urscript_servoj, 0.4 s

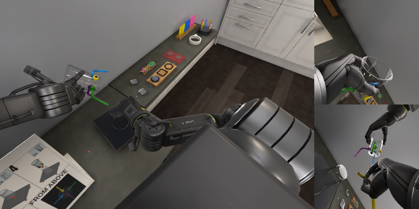R joints 5 45 -50 138 -39 -77 47, 431 -184 221, 58 -36 -73, 81 25 53, 0, tips 15 32 89, 16 45 91, 6 38 52, -9 35 47, -18 35 43. L joints 100 15 -113 105 39 -56 -137, 561 -91 325, 60 -77 -21, -34 -49 80, 57, tips 13 -1 105, 18 -70 106, 4 -71 106, -11 -67 103, -23 -69 92. Torso joints 801. Base. Head -41 54. Camera 108 -49 701, 44 -38 -81, -66 -75 0
servoj([0.0936, 0.7902, -0.8723, 2.4048, -0.6762, -1.3436, 0.8262]) # right
rq_move(255) # right
set_thumb([0.015, 0.032, 0.089]) # right
set_index([0.016, 0.045, 0.091]) # right
set_middle([0.006, 0.038, 0.052]) # right
set_ring([-0.009, 0.035, 0.047]) # right
set_little([-0.018, 0.035, 0.043]) # right
servoj([1.7432, 0.2541, -1.9713, 1.8356, 0.6877, -0.9700, -2.3842]) # left
rq_move(74) # left
set_thumb([0.013, -0.001, 0.105]) # left
set_index([0.018, -0.070, 0.106]) # left
set_middle([0.004, -0.071, 0.106]) # left
set_ring([-0.011, -0.067, 0.103]) # left
set_little([-0.023, -0.069, 0.092]) # left
set_torso([0.801])
set_base([0.000, 0.000, 0.0000])
set_head([-0.7213, 0.9491])

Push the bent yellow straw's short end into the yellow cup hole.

servoj([0.1393, 0.7994, -0.7414, 2.3860, -0.8900, -1.1321, 0.5939]) # right
set_thumb([0.017, 0.045, 0.081]) # right
set_index([0.019, 0.031, 0.081]) # right
set_ring([-0.008, 0.035, 0.048]) # right
servoj([1.7229, 0.2342, -1.9583, 1.8134, 0.6902, -0.9644, -2.3635]) # left
rq_move(122) # left
set_thumb([0.015, -0.042, 0.099]) # left
set_index([0.017, -0.047, 0.102]) # left
set_middle([0.004, -0.060, 0.104]) # left
set_ring([-0.011, -0.064, 0.102]) # left
set_base([0.000, 0.000, -0.0001])
set_head([-0.7188, 0.9482])
